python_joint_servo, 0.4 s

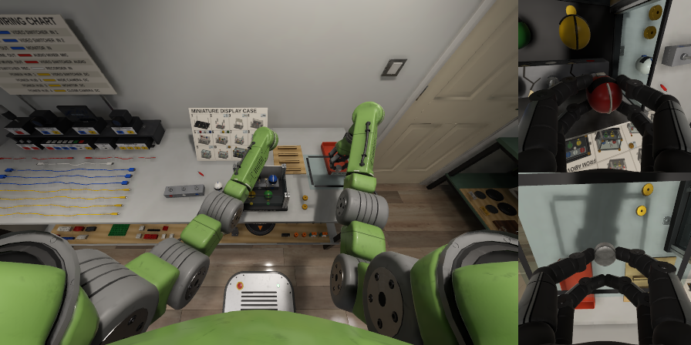R joints 17 12 65 34 56 -142 -51, 568 -347 222, 0 0 -100, 0 100 0, 20, tips 18 -17 145, 18 19 146, -18 5 141, -18 -4 141. L joints -24 23 37 38 112 133 62, 574 60 130, 0 34 -94, 0 94 34, 27, tips 19 21 146, 18 -22 146, -18 -22 146, -18 21 146. Torso joints 785. Base. Head 0 55. Camera 108 -2 821, 57 0 -82, 0 -100 0
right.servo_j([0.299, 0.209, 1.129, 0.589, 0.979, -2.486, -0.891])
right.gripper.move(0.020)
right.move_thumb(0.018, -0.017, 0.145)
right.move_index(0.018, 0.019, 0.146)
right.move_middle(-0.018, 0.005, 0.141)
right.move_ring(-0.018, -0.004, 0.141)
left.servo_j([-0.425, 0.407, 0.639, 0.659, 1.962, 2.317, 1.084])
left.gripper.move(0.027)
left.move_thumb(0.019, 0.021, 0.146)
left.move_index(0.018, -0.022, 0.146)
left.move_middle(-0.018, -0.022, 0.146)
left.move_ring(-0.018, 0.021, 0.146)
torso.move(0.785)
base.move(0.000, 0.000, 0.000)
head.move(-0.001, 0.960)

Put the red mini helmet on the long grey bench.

right.servo_j([0.297, 0.210, 1.132, 0.586, 0.981, -2.490, -0.888])
right.gripper.move(0.005)
right.move_thumb(0.018, 0.017, 0.124)
right.move_index(0.019, -0.031, 0.110)
right.move_middle(-0.018, -0.028, 0.116)
right.move_ring(-0.018, 0.028, 0.116)
left.servo_j([-0.400, 0.301, 0.964, 0.583, 1.748, 2.577, 0.815])
left.gripper.move(0.012)
left.move_thumb(0.018, 0.009, 0.142)
left.move_index(0.018, -0.003, 0.139)
left.move_middle(-0.018, -0.004, 0.139)
left.move_ring(-0.018, 0.003, 0.139)
head.move(-0.003, 0.960)
